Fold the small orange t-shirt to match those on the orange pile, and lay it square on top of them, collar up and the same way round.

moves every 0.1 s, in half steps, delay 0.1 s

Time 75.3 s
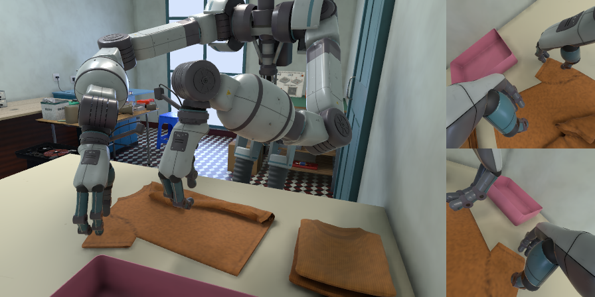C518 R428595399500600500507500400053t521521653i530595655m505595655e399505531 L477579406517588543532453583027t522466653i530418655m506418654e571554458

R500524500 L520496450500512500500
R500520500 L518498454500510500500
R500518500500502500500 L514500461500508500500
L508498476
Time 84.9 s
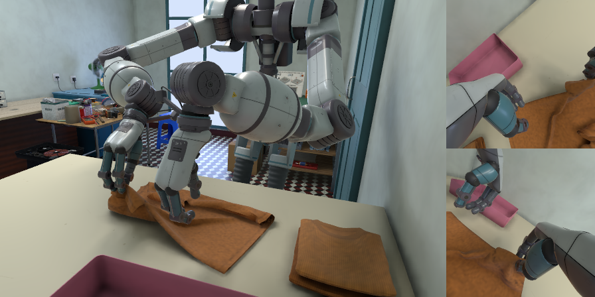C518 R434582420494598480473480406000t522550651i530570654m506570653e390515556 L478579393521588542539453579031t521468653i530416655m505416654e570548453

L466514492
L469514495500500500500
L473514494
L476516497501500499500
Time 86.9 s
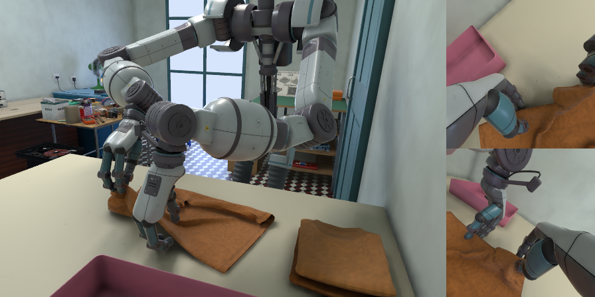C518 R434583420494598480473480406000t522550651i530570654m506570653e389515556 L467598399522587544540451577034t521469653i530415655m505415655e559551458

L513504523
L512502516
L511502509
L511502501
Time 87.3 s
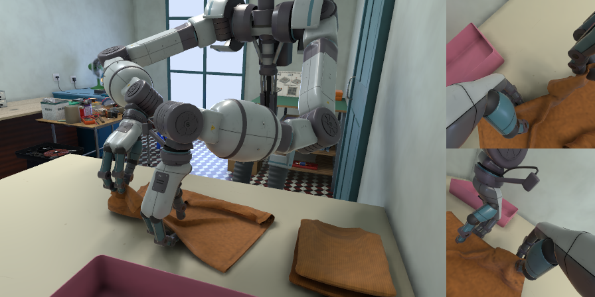C518 R434583420494598480473480406000t522550651i530570654m506570653e389515556 L470599403522587544540451577034t521469653i530415655m505415655e563554460

L516500491
L521500487
L515500490
hold
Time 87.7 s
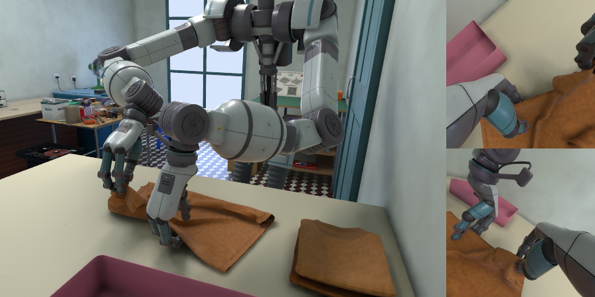C518 R434583420494598480473480406000t522550651i530570654m506570653e389515556 L473599401522587544539450577034t521469653i530415655m505415655e566555460

hold
hold
L500500500
hold
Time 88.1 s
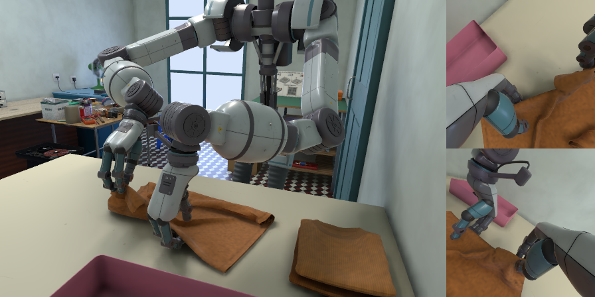C518 R434583420494598480473480406000t522550651i530570654m506570653e389515556 L474599401522587544540450577034t521469653i530415655m505415655e566555459

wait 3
L507500493
L518500487
L525500480
L530500479
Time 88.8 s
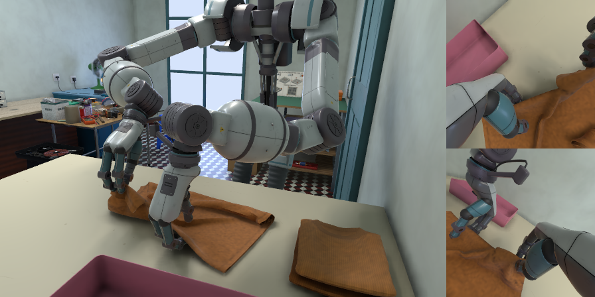C518 R434583420494598480473480406000t522550651i530570654m506570653e389515556 L475599400522587544540450577034t521469653i530415655m505415655e567554459

L533500476
L534500475501498499500
L536500474
L536500474
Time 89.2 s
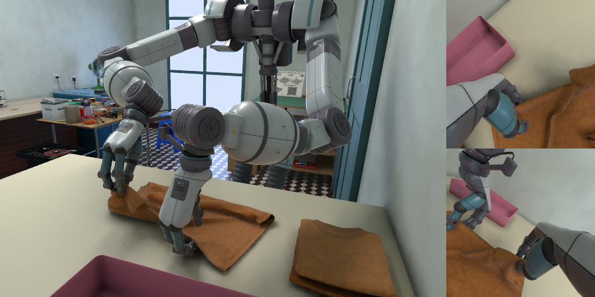C518 R434583420494598480473480406000t522550651i530570654m506570653e390515556 L481599395522587545539450577034t521469653i530415655m505415655e571554458

L536500474e526490487
L534502475
L534500475
L531500478
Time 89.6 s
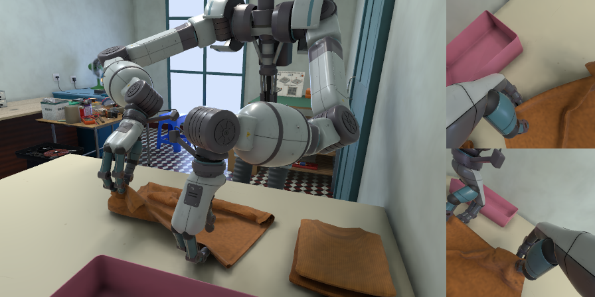C518 R434583420494598480473480406000t522550651i530570654m506570653e389515556 L488599390522586545539450577034t521469653i530415655m505415655e575552456

L528500480
L525500483
L524500484
L518500487
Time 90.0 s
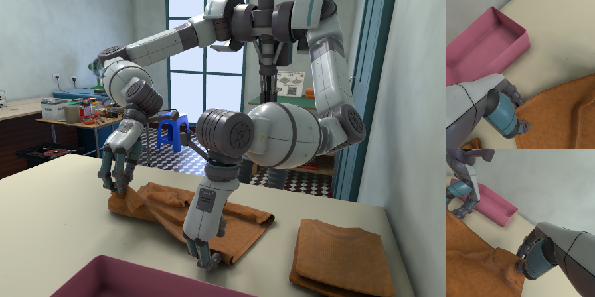C518 R434583420494598480473480406000t522550651i530570654m506570653e389515556 L494599386522586545539450577034t521469653i530415655m505415655e579551455

L510500494
hold
L500500500
hold
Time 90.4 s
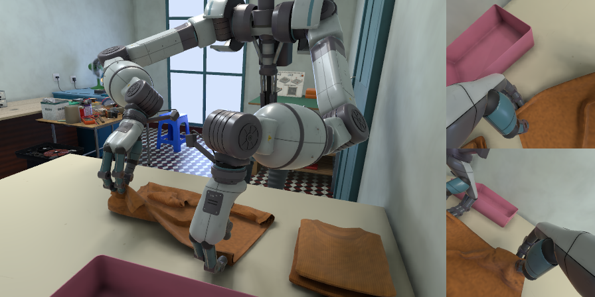C518 R434583420494598480473480406000t522550651i530570654m506570653e389515556 L497599384522586545539450577034t521469653i530415655m505415655e580551454

Lt500497500i500502500m500502500
L500504500496500501500m500501500
L499506499491500502500t500493498i500504499m500502499
L500506500490502504500t500497500i500502500m500503500
L499504499490500504500t500496500i500504500m500505500
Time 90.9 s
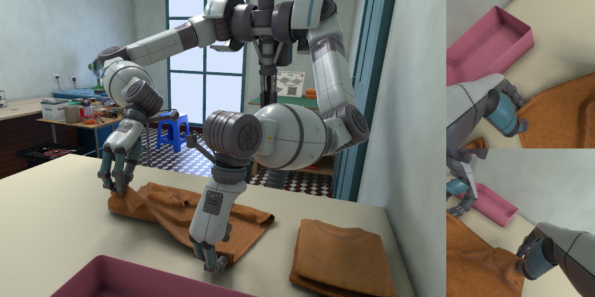C518 R434583420494598480473480406000t522550651i530570654m506570653e389515556 L497600384522588543539452579028t522466653i530417654m506416654e581551455

L500504500491500505500t500499501
L500504500491500505500t500497500i500505500m500505500
L501504499491500505500t500496500i500505500m500505500
L499504499491500505500t500498500i500501500m500501500
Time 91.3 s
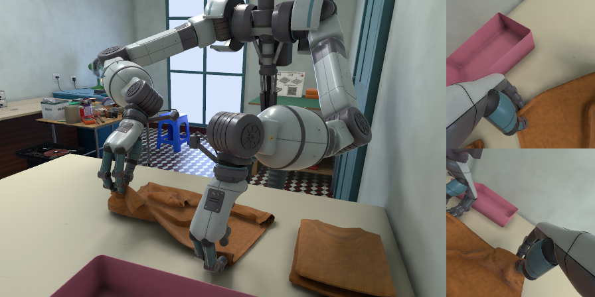C518 R434583420494598480473480406000t522550651i530570654m506570653e389515556 L496601383519591537541459581020t522462653i530421654m506421654e584553457

L499504499491500505500t500493498i500504499m500502499
L499502499491500505500t500499500i500502500m500503500
L499504499490500504500t500497500i500504500m500504500
L499506499491500502500i500503501m500504501
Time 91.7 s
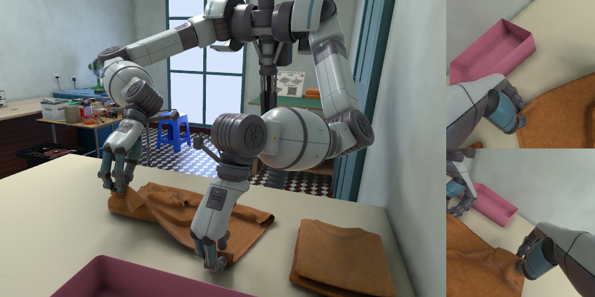C518 R434583420494598480473480406000t522550651i530570654m506570653e389515556 L496601383516594531542465584011t522457652i530426654m506425654e587555459

L499502499t500497500i500504500m500505500
L500500497499500501500t500497500i500505500m500505500
Lt499497501i500506500m500506500
Lt499497500i500505500m500505500
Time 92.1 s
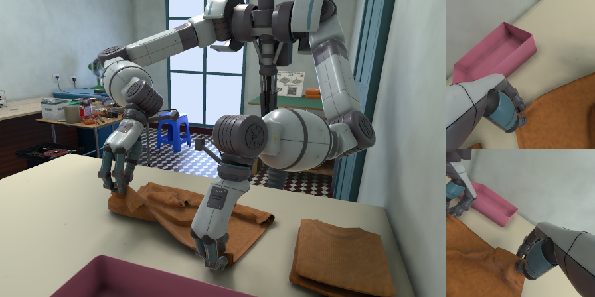C518 R434583420494598480473480406000t522550651i530570654m506570653e389515556 L496602382515595527543469585004t522455653i530430655m506431655e589556460

Lt500496500i500506500m500505500
Lt500495500i500506499m500506500
Lt500495500
Lt500496499m500502499
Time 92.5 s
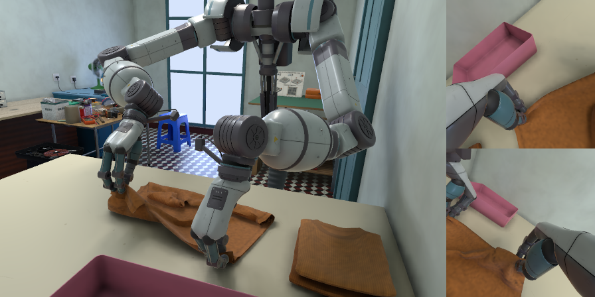C518 R434583420494598480473480406000t522550651i530570654m506570653e389515556 L496602382514595527543469585000t521453654i530435656m505436655e589556460

Lt501490497i499508497m501503498
Lt502485495i499512496m501505497
Lt502482494i499514495m501506497
hold
Le484514515
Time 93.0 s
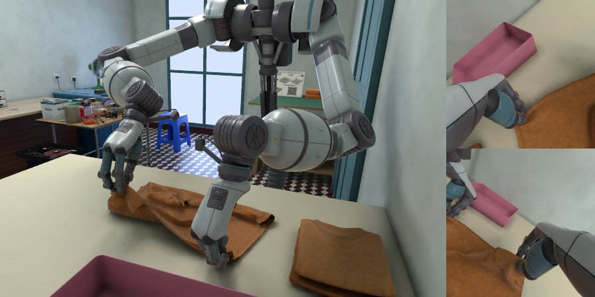C518 R434583420494598480473480406000t522550651i530570654m506570653e389515556 L496602382514595527543469585000t521453654i531437655m506438655e589556460

Le467530529
Le454538538
Le452536540
Le448530538
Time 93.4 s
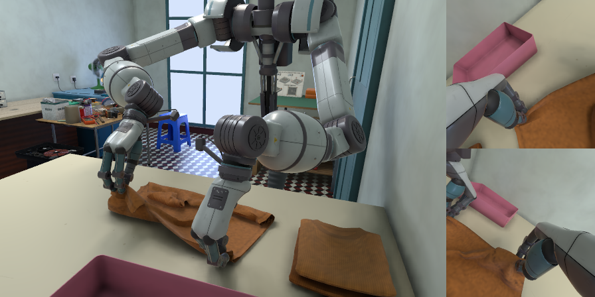C518 R434583420494598481473480406000t522550651i530570654m506570653e390515556 L496602382514595527543469585000t521453654i531437655m506439655e583561464

L499500501e447528539
Le447524537
hold
L500500500
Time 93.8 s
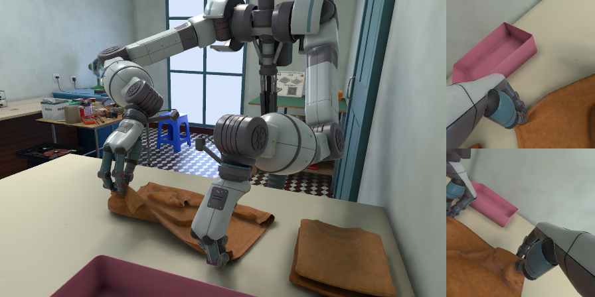C518 R434583420494598481473480406000t522550651i530570654m506570653e389515556 L496602382514595527543469585000t521453654i531437655m506439655e573567472

hold
hold
R501500501500502500500 L504494499497500500500
R503500503499504501500 L507486499494500502500
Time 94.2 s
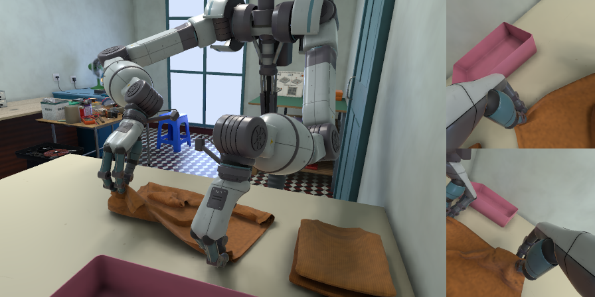C518 R434583420494598480473480406000t522550651i530570654m506570653e390515556 L496602382514595527543469585000t521453654i531437655m506439655e572567473

R504500504499506501500 L511480501491500505500
R505500506497506500500 L514480504491500505500
R507498505496506501500 L514478504491500505500
R505500506497506503500 L514480506490500506500
